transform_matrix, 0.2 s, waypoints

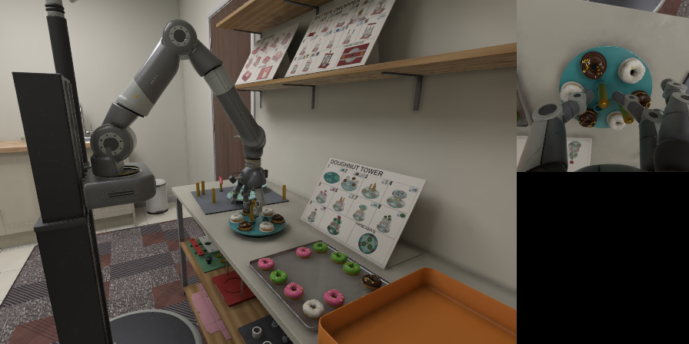R 503 -110 853, 0 5 -100, -7 100 5, 31, tips 0 -28 175, 30 104 171, 0 26 178, -30 105 171. Base. Camera 52 -991 1246, 46 85 -24, 88 -48 0
matrix: -0.997 -0.071 0.003 0.503 -0.071 0.996 0.050 -0.110 -0.006 0.050 -0.999 0.853; gripper: 0.031; thumb: 0.000 -0.028 0.175; index: 0.030 0.104 0.171; middle: 0.000 0.026 0.178; ring: -0.030 0.105 0.171
base: 0.000 0.000 0.000

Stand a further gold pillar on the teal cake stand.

matrix: -0.998 -0.071 0.000 0.503 -0.071 0.996 0.050 -0.110 -0.004 0.050 -0.999 0.854; gripper: 0.036; thumb: 0.000 -0.032 0.175; index: 0.030 0.123 0.159; middle: 0.000 0.029 0.178; ring: -0.030 0.119 0.162
